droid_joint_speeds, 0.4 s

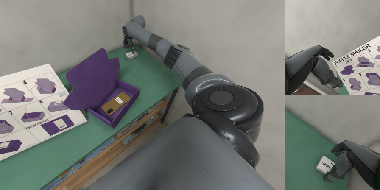R joints 60 45 -42 48 61 -57 9, 779 -388 71, -3 0 -100, 100 1 -3, 80, tips 17 -1 124, 28 95 125, 6 96 125, -17 94 121. L joints 60 140 -57 136 84 -27 47, 501 424 330, 36 3 -93, -93 -9 -36, 83, tips 17 3 123, 28 -96 125, 6 -97 124, -13 -40 67. Torso joints 631. Base. Head -35 55. Camera 111 -41 525, 47 -33 -82, -57 -82 0

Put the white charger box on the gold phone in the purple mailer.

[0.07, -0.13, -0.03, -0.26, 0.03, 0.09, -0.12, 0.21, 0.000, 0.002, 0.000, -0.001, -0.006, 0.000, 0.000, -0.006, 0.000, 0.000, -0.002, 0.000, -0.01, -0.02, 0.00, -0.01, -0.01, 0.00, 0.00, 0.13, 0.000, 0.000, 0.000, 0.000, 0.000, 0.000, 0.000, 0.000, 0.000, 0.000, 0.000, 0.000, 0.000, 0.000, 0.000, 0.000, 0.00, 0.00]
